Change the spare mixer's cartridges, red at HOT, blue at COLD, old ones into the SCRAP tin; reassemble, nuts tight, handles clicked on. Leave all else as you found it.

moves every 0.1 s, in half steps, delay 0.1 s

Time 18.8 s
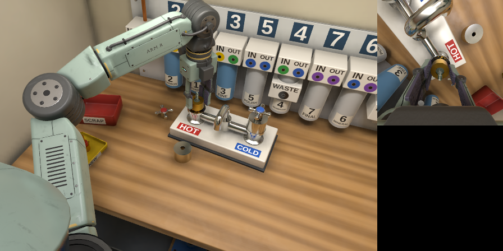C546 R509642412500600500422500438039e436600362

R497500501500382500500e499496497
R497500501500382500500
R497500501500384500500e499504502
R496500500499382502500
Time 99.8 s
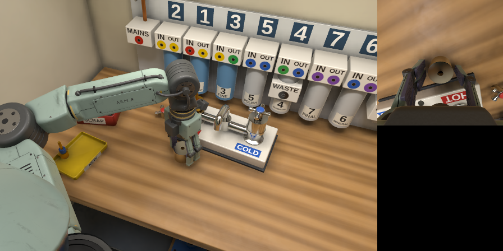C546 R499664384500600500431500572066e413616357

R500500500500500500460
R500500500500500500460
R500500500500500500460
R500500500500500500460
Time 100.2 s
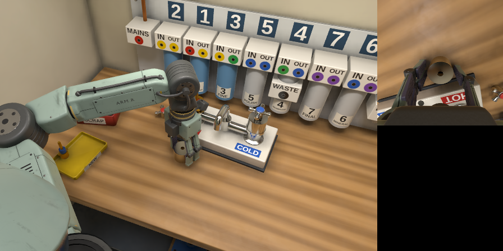C546 R499665384500600500431500572059e413616357

R500500500500500500460
R500500500500500500490
R500500500500500500490
R500500500500500500490
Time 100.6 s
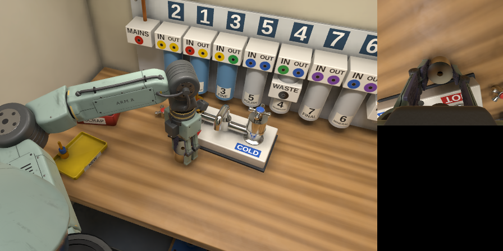C546 R499665384500600500431500572049e413616357

hold
hold
hold
hold
R500484500
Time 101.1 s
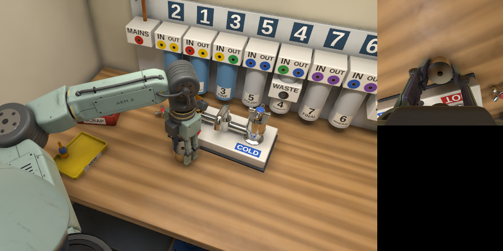C546 R499665384500600500431500572049e413616357

R500466500500498500500
R501440503500494500500e509468496
R502420505500488500500e514454494
R504404513500486500500e522448496
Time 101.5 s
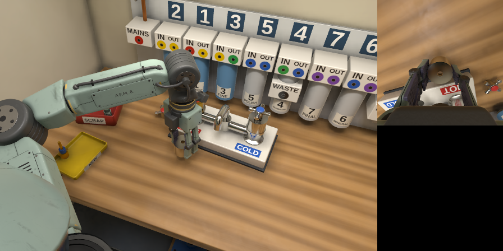C546 R499653384500600500428500569049e415610356

R509396522500486500500e532446498
R513398536499486502500e542448501
R517410547499486502500e551452506
R519434559500484500500e553468511
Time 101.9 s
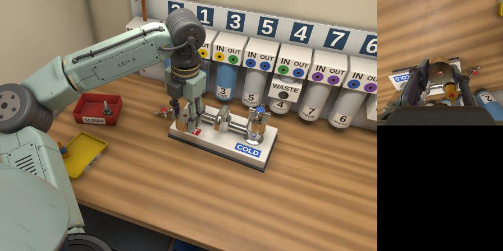C546 R501635390500600499422500562049e420602356

R522460567502484501500e555480515
R524484575502486501500e558492518
R526496576502488501500e557498520
R520502562e545502516
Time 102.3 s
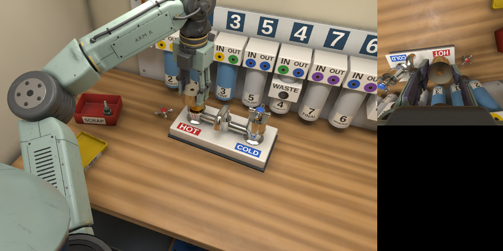C546 R506627404500600499416501554049e432597359

R516502544e531502509
R509502527503500499500
R505502516
hold
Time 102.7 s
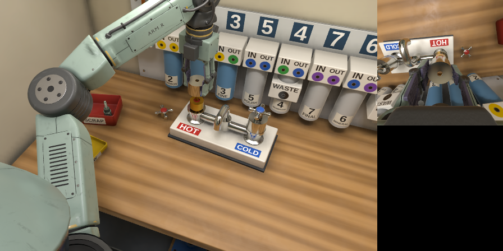C546 R509627412500600500415500552049e440597362

hold
hold
R500514500
R500528500
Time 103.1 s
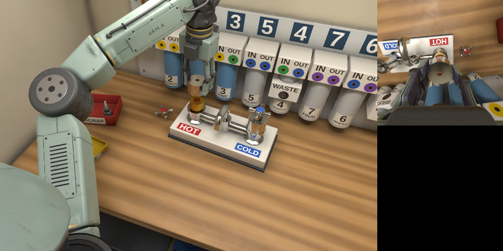C546 R509627412500600500415500552049e441598362

R500542500
R500550500
R500544500e487516503
R500538500
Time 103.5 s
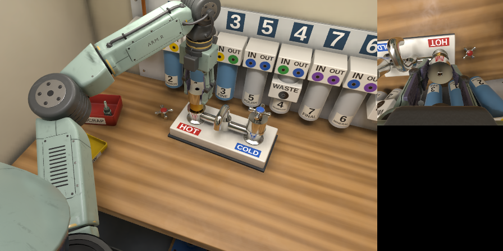C546 R509637412500600500415500552049e438602363

R500528500
R500524500
R500520500
R500512500
